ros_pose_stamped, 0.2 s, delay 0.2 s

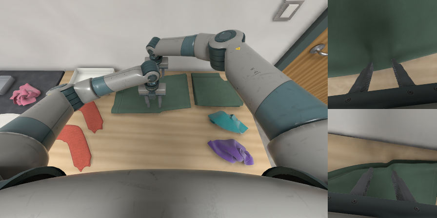R 752 42 851, 21 0 -98, 0 -100 0, 54. L 530 57 851, 0 0 -100, 2 -100 0, 54. Base. Head 0 60. Camera 124 1 1510, 50 0 -87, 0 -100 0
right_pose: {position: {x: 0.7517, y: 0.0418, z: 0.8508}, orientation: {x: 0.994, y: 0.000, z: 0.106, w: 0.001}}
right_gripper: {position: 0.0539}
left_pose: {position: {x: 0.5299, y: 0.0573, z: 0.8515}, orientation: {x: -1.000, y: -0.008, z: 0.000, w: 0.001}}
left_gripper: {position: 0.0535}
base: {forward: 0.0000, left: 0.0000, turn_left: 0.000}
head: {pan: 0.001, tilt: 1.045}

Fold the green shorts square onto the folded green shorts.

right_pose: {position: {x: 0.7455, y: 0.0526, z: 0.8282}, orientation: {x: 0.995, y: 0.000, z: 0.104, w: 0.001}}
left_pose: {position: {x: 0.5214, y: 0.0535, z: 0.8246}, orientation: {x: -1.000, y: 0.001, z: 0.000, w: 0.000}}
